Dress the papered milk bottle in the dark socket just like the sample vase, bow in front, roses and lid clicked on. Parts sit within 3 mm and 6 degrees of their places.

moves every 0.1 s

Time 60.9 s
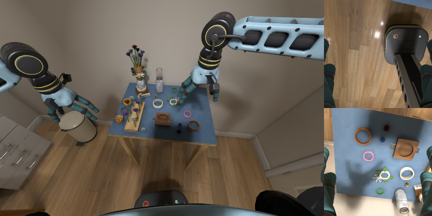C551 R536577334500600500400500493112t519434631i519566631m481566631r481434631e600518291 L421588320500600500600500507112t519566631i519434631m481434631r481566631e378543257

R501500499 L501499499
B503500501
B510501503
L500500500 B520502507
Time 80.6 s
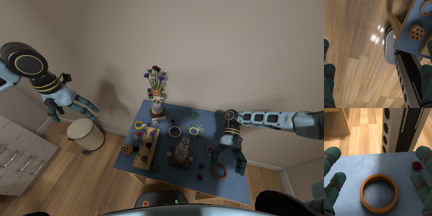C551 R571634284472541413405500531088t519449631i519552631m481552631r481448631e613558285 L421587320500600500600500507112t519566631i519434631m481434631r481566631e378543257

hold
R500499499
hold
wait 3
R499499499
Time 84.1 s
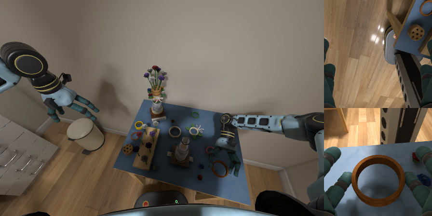C551 R568640285471541414405500532088t519449631i519552631m481541631r481459632e610563287 L421587320500600500600500507112t519566631i519434631m481434631r481566631e378543257

R474443509500504500500
R472441511499504500500
R471440511499505500500
R472440511499504500500e503478500
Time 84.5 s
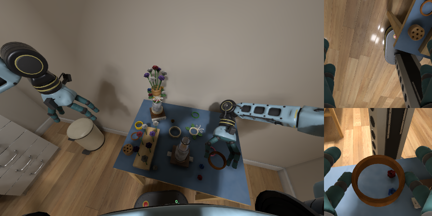C551 R558619289467542415407501537088t519449631i519552631m481541631r481459632e614555284 L421587320500600500600500507112t519566631i519434631m481434631r481566631e378543257

R471439510499504501500e501478502
R472439510499504501500e499478504
R472441510499505501500e498482503
R473446510
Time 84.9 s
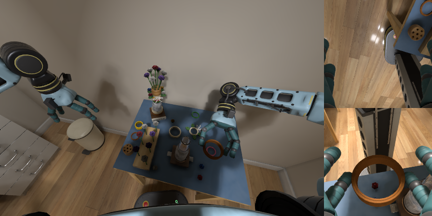C551 R548598294463542417409500541088t519449631i519552631m481541631r481459632e615548284 L421587320500600500600500507112t519566631i519434631m481434631r481566631e378543257

R470459511499504501500
R467474512499504501500
R461493514499504500500
R457508515499504500500
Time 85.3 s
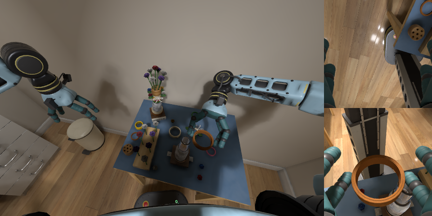C551 R536590298459541418411501545088t519449631i519552631m481541631r481459632e611545289 L421588320500600500600500507112t519566631i519434631m481434631r481566631e378543257

R460517514
R468519511500503501500
R481514506
hold
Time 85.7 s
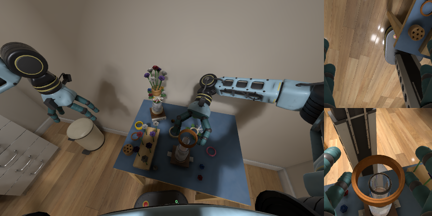C551 R526596302457540419412501547088t519449631i519552631m481541631r481459632e603548297 L421588320500600500600500507112t519566631i519434631m481434631r481566631e378543257

hold
hold
hold
R500513499
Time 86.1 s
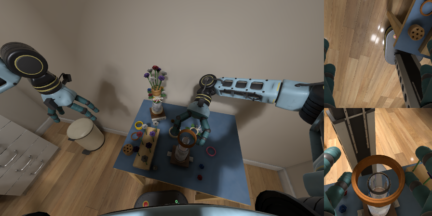C551 R526597302457541420412500547088t519449631i519552631m481541631r481459632e602548297 L421588320500600500600500507112t519566631i519434631m481434631r481566631e378543257

R500527499
R500539498
R500542498
R500537498
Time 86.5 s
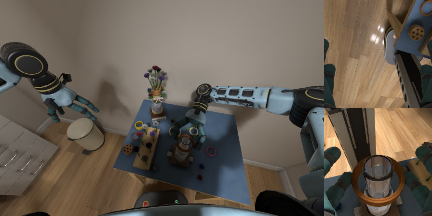C551 R526610302457540419412500547088t519449631i519552631m481541631r481459632e600553299 L421588320500600500600500507112t519566631i519434631m481434631r481566631e378543257

R500530499
R500526499
R500526499
R500529499
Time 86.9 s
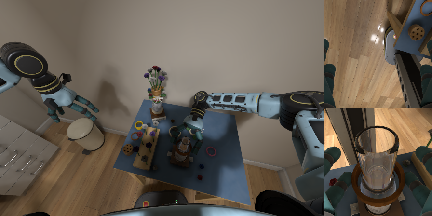C551 R525620302457540419412500547088t519449631i519552631m481541631r481459632e597558300 L421588320500600500600500507112t519566631i519434631m481434631r481566631e378543257

R501533499
R501537499
R501540498
R500539498
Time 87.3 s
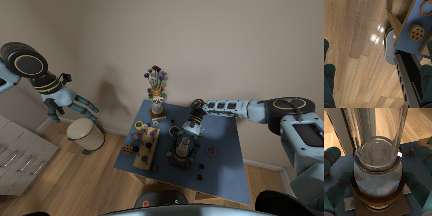C551 R526633302457540419412500547088t519449631i519552631m481541631r481459632e592565301 L421588320500600500600500507112t519566631i519434631m481434631r481566631e378543257

R500535499
R500527499
R501519499
R501511499
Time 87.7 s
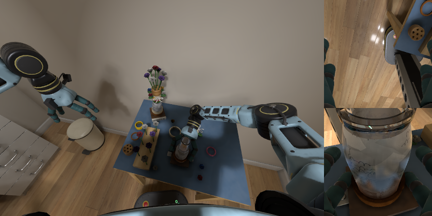C551 R526643302457540419412500547088t519449631i519552631m481541631r481459632e587571301 L421588320500600500600500507112t519566631i519434631m481434631r481566631e378543257

hold
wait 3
Rm500493500r500507500
Rm500500501r500501500
Rt500498500i500502500m500502500r500498500
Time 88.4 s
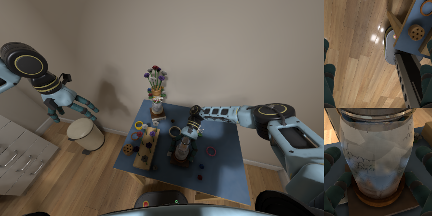C551 R525643302457541420412500547088t519449631i519552631m481542632r481458632e587572301 L421588320500600500600500507112t519566631i519434631m481434631r481566631e378543257

Rt500495500i500505500m500504500r500496500
Rt500497500i500503500m500504500r500495500
Rt500499500i500500499m500504500r500495500
Ri500499500m500509500r500491500
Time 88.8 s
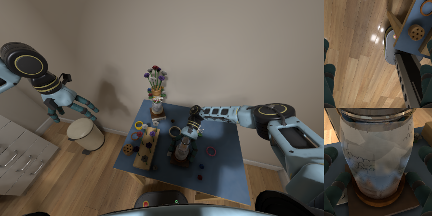C551 R525643302457541420412500547094t519445631i519555631m481546632r481454632e587572301 L421588320500600500600500507112t519566631i519434631m481434631r481566631e378543257

Ri500499500m500508499r500492499
hold
hold
hold
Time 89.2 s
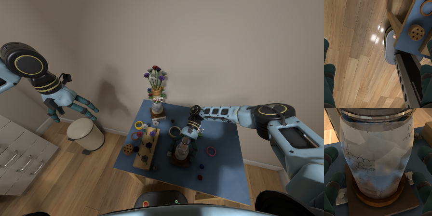C551 R525643302457541420412500547093t519445631i519554631m481554631r481446631e587572301 L421588320500600500600500507112t519566631i519434631m481434631r481566631e378543257

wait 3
R504497506
R511493519
R518489532
R522487541
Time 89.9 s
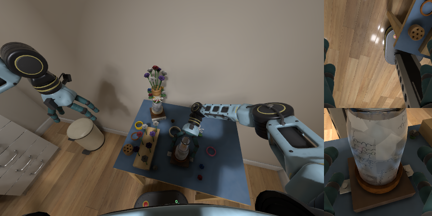C551 R529641308457541420412500548093t519445631i519554631m481554631r481446631e585571302 L421588320500600500600500507112t519566631i519434631m481434631r481566631e378543257

R520488538500502500500
R513492528500506500500
R505496518500511500500
R499499513500516500500
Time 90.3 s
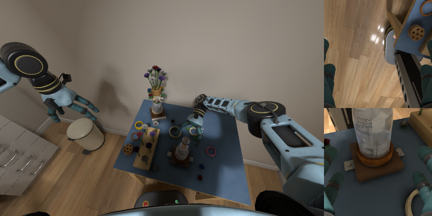C551 R534638319452540422415500553093t519445631i519554631m481554631r481446631e582572303 L421588320500600500600500507112t519566631i519434631m481434631r481566631e378543257

R495499512500520500500
R494499511500522500500
R493498511500523500500
R492497511501524500500e526492490
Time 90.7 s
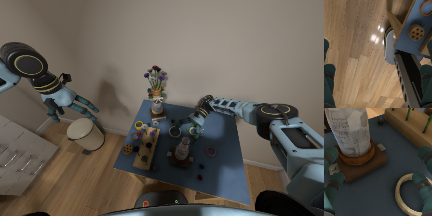C551 R531638324434540437431501572093t519445631i519554631m481554631r481446631e589571300 L421588320500600500600500507112t519566631i519434631m481434631r481566631e378543257

R492496511501524500500
R492496511500524500500
R492496510500523500500
R492497510500523500500
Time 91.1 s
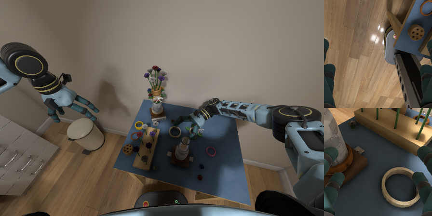C551 R527637329419541458455501589093t519445631i519554631m481554631r481446631e598569296 L421588320500600500600500507112t519566631i519434631m481434631r481566631e378543257

R491497510500523500500
R491497511500524500500
R491496510500524500500
R492496510501523500500
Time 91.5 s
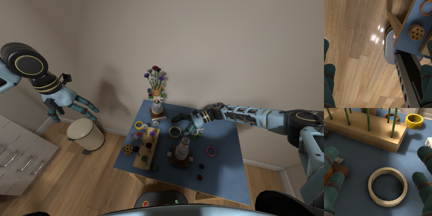C551 R524636334410541483482501598093t519445631i519554631m481554631r481446631e605567291 L421588320500600500600500507112t519566631i519434631m481434631r481566631e378543257

R492495508501521501500
R494495506501517501500
R496496503500512500500
R498497502
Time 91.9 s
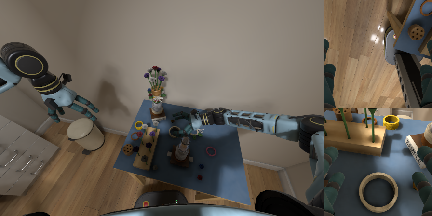C551 R521635337409541503504500600093t519445631i519554631m481554631r481446631e609567286 L421588320500600500600500507112t519566631i519434631m481434631r481566631e378543257

hold
hold
hold
hold
R500511497t500503501i500496501m500495501r500504501
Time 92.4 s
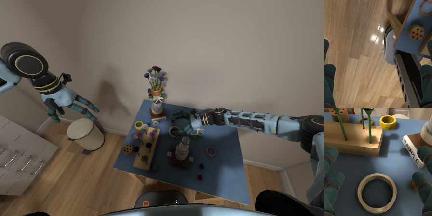C551 R521635337409541505506500600093t519445631i519554631m481554631r481446631e610567286 L421588320500600500600500507112t519566631i519434631m481434631r481566631e378543257

R499523496500501501500t500509501i500486501m500486501r500514501
R499533496t500503500i500495501m500494501r500505501
R500534497t500509500i500486500m500485500r500514500
R500528498501500500500t500497499i500506499m500506499r500494499
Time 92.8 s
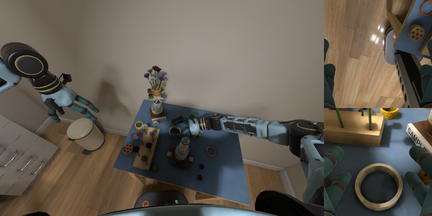C551 R521646337409540505506500600073t519454632i519543632m481542632r481457632e606573286 L421588320500600500600500507112t519566631i519434631m481434631r481566631e378543257

R500520498
hold
R501504499
Rt500499500
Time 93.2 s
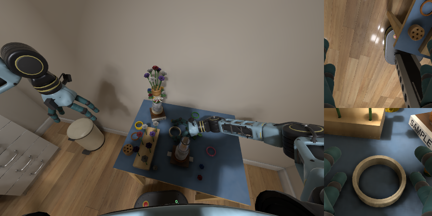C551 R521650336409540506506500600087t519449631i519551631m481551631r481449631e604576287 L421588320500600500600500507112t519566631i519434631m481434631r481566631e378543257

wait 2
Rm500492500r500508500
Rm500486501r500514501
Rm500486501r500514501
Rm500486500r500513500
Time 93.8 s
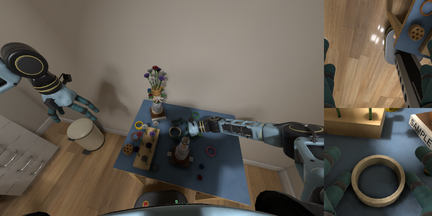C551 R521650336409540506506500600088t519448631i519552631m481542632r481458632e604576287 L421588320500600500600500507112t519566631i519434631m481434631r481566631e378543257

Rm500486499r500513499
Rr500514499
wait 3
R500487499500499500500
R501475498500497500500
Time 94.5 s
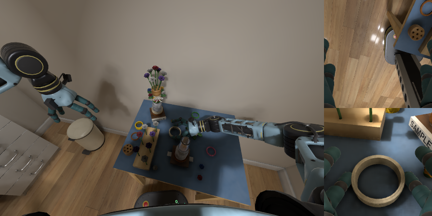C551 R521648336409540505505500600088t519448631i519552631m481541632r481459632e604576287 L421588320500600500600500507112t519566631i519434631m481434631r481566631e378543257

R502464496500492500500
R503460493500487500500
R504455492500482500500
R504451491500479500500
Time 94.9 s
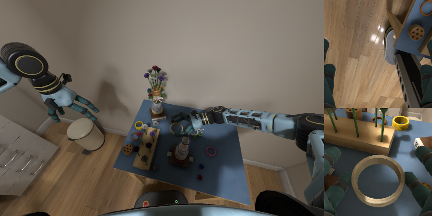C551 R522633334409541491490500599088t519448631i519552631m481541632r481459632e608567288 L421588320500600500600500507112t519566631i519434631m481434631r481566631e378543257

R504448490500478500500
R504448488499477500500
R505448486499477500500
R505448484500477500500
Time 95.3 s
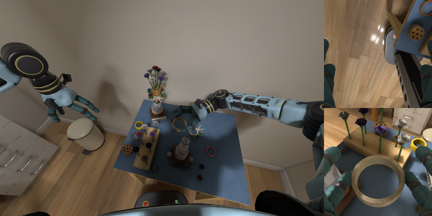C551 R523615329415541467464500593088t519448631i519552631m481541632r481459632e608558291 L421588320500600500600500507112t519566631i519434631m481434631r481566631e378543257

R506449483500477500500
R506450482500477500500
R505452481499477500500
R504456479499477500500
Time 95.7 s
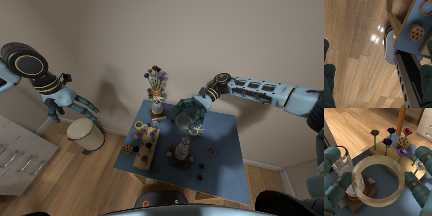C551 R526598323427541446440500580088t519448631i519552631m481541632r481459632e607551293 L421588320500600500600500507112t519566631i519434631m481434631r481566631e378543257

R503467475499478501500
R501481470499478501500e491490509
R499497464500478501500
R497509459500478500500
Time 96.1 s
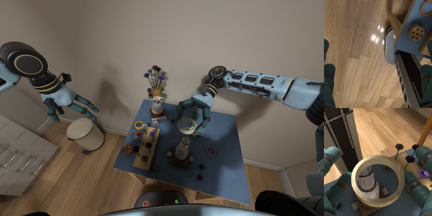C551 R526592312444541428421500562088t519448631i519552631m481541632r481459632e605547295 L421587320500600500600500507112t519566631i519434631m481434631r481566631e378543257

R497514462500481500500
R498514470500486500500
R499509482500492500500
hold
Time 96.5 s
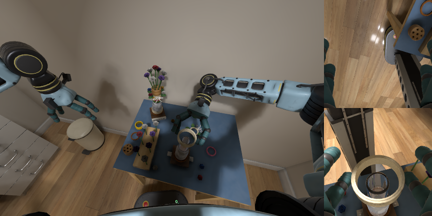C551 R525596302456541420412500548088t519448631i519552631m481541632r481459632e603548297 L421587320500600500600500507112t519566631i519434631m481434631r481566631e378543257

hold
hold
R500514499
R500529498
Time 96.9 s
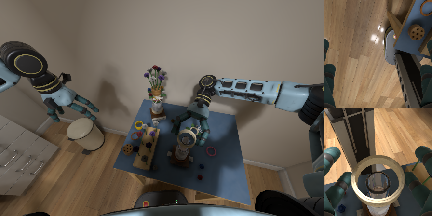C551 R525599302456541420412500548088t519448631i519552631m481541632r481459632e603549297 L421587320500600500600500507112t519566631i519434631m481434631r481566631e378543257

R500540498
R500542499
R501537499
R501532499
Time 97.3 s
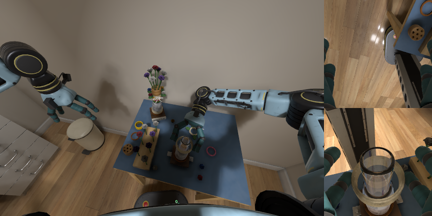C551 R525613302456541420412500548088t519448631i519552631m481541632r481459632e599555299 L421587320500600500600500507112t519566631i519434631m481434631r481566631e378543257

R501528498
R500528498
R500532499
R500537500
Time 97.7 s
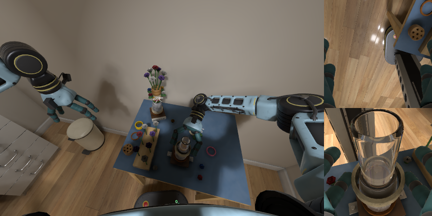C551 R525624302456541420412500548088t519448631i519552631m481541632r481459632e596560300 L421587320500600500600500507112t519566631i519434631m481434631r481566631e378543257

R500539499
R500538498
R501530498
R501522499
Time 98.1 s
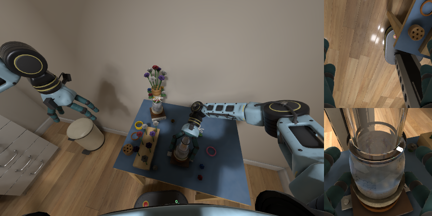C551 R525636302456540420412500548088t519448631i519552631m481541632r481459632e591567300 L421587320500600500600500507112t519566631i519434631m481434631r481566631e378543257

R501511499
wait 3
Rm500490500r500510500
Rm500497500r500503500
Rt500499500i500501500m500501500r500499500
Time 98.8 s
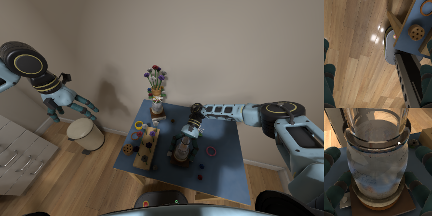C551 R525638302456541420412500548088t519448631i519552631m481542632r481458632e590569300 L421587320500600500600500507112t519566631i519434631m481434631r481566631e378543257

Rt500496500i500504500m500503500r500497500
Rt500495500i500505500m500505500r500495500
Rt500499500i500501500m500504500r500496500
Rm500510500r500491500
Ri500499500r500492500
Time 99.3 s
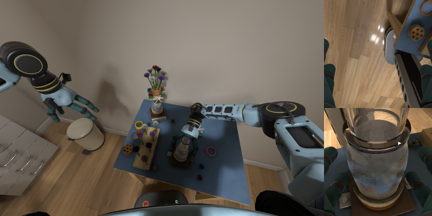C551 R525638302456541420412500548093t519445631i519555631m481547632r481453632e590569300 L421587320500600500600500507112t519566631i519434631m481434631r481566631e378543257

Rm500507499r500493499
hold
hold
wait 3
R501499501
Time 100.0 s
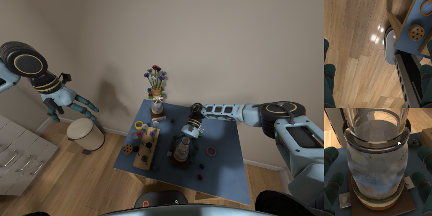C551 R525638302456541420412500548093t519446631i519554631m481554631r481446631e590569300 L421587320500600500600500507112t519566631i519434631m481434631r481566631e378543257

R506497509
R511494519
R517491530
R520489536
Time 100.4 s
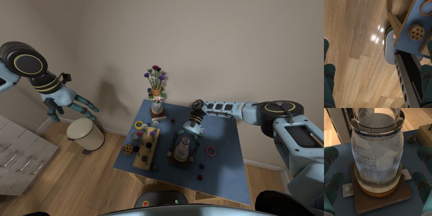C551 R529637308456541420412500548093t519446631i519554631m481554631r481446631e589569301 L421587320500600500600500507112t519566631i519434631m481434631r481566631e378543257

R519489533
R515491525
R509494514
hold
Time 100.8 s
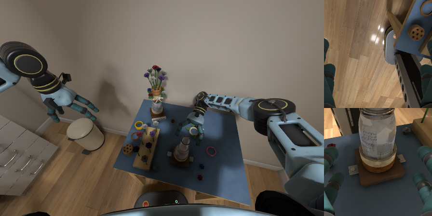C551 R534633318456541420412500548093t519446631i519554631m481554631r481446631e584569303 L421587320500600500600500507112t519566631i519434631m481434631r481566631e378543257

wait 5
R501500498
hold
hold
R512495501505499498500t500512500i500489500m500488500r500512500
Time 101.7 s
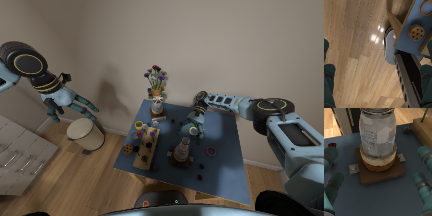C551 R534633318456541420412500548093t519446631i519554631m481554631r481446631e584569303 L421587320500600500600500507112t519566631i519434631m481434631r481566631e378543257

R525490504510498495500
R538485507515497492500t500511500i500489500m500488500r500512500
R544483509518497491500t500512500i500489500m500488500r500512500
R543484512520497491500t500506500i500489500m500489500r500510500
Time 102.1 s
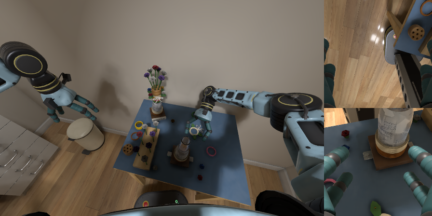C551 R545630321462556427411500546066t519460631i519542631m481541631r481459631e594560301 L421587320500600500600500507112t519566631i519434631m481434631r481566631e378543257

R537487516520496490500t500505500i500496500m500495500r500505500
R524493523520496490500t500503500i500495500m500496500r500504500e509477497
R511499530520496490500t500504499i500495499m500495499r500505499
R498505537521496491500t500511498i500483497m500484497r500516497
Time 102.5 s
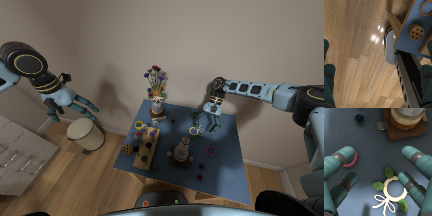C551 R556627329473577442409499542053t519466631i519535631m481534631r481466631e600551299 L421587320500600500600500507112t519566631i519434631m481434631r481566631e378543257

R489510542521496491500t500504499i500494499m500494499r500506499
R485512545521496491500t500498501i500502501m500503501r500497501
R485513545521497491500i500507501
R491513545522497491500m500506501
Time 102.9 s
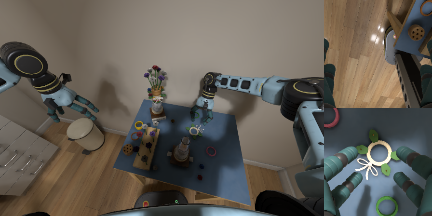C551 R552632345484591462407500537046t519468631i519530631m481530631r481470631e592550303 L421587320500600500600500507112t519566631i519434631m481434631r481566631e378543257

R499514544522497492500
R509513543522496492500
R517513541522496492500
R519511535519497493500
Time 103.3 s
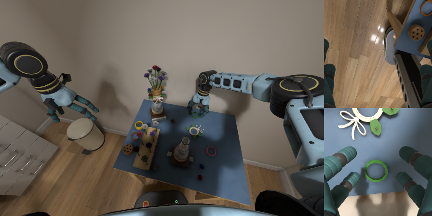C551 R554637361495599486406500533050t519467631i519533631m481533631r481467631e587550306 L421587320500600500600500507112t519566631i519434631m481434631r481566631e378543257

R516508527515498495500
R510505515509499497500
R504502506
R501501500502500500500
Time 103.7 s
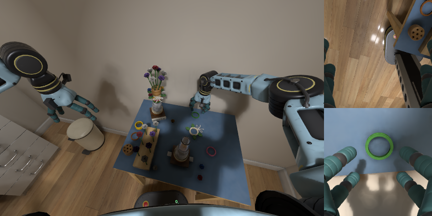C551 R558639369500600499405500531050t519467631i519533631m481533631r481467631e587551306 L421587320500600500600500507112t519566631i519434631m481434631r481566631e378543257

R500500499
hold
R500501499
R500511498
